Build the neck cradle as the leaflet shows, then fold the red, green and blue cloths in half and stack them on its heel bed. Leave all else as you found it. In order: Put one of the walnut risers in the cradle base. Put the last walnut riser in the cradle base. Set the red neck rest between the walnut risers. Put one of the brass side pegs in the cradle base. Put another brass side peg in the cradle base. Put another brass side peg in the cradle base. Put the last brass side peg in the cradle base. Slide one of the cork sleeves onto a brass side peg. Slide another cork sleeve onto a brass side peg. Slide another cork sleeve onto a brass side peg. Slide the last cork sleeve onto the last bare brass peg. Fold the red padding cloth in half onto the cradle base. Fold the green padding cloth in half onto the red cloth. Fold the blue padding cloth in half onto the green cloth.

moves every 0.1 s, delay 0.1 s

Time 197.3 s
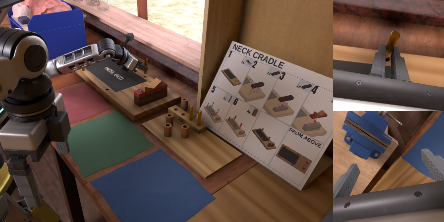C534 R452593338500600500507500600110e420551275 L477639539560561552561508421011e376629500

L500501499495495496500
hold
hold
hold
Le497495502
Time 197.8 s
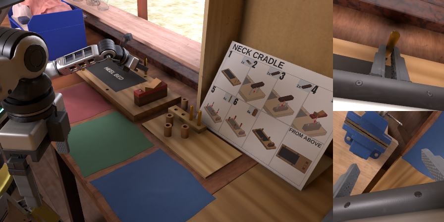C534 R452593338500600500507500600110e420551275 L477640539560561552565501424011e377630500

Le494485506
Le492476510
Le492474510
Le493475509
Le495475508
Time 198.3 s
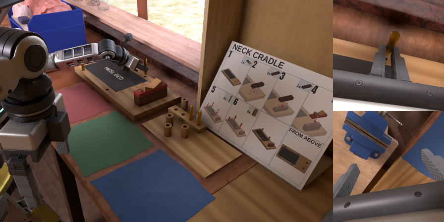C534 R452593338500600500507500600110e420551275 L477640539560561552565501424011e373619504

L500500500e496476507
Le497476506
Le497478505
Le499477505
Le499479504
